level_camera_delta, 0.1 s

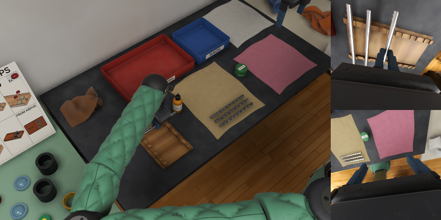R 454 803 1007, 0 100 0, 78 0 62, 110. L -34 1030 688, 0 100 1, 63 0 -78, 11. Base. Camera 1091, 0 81 59, 100 0 0

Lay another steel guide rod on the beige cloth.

R500499499 L539495499500500500489 B500500500
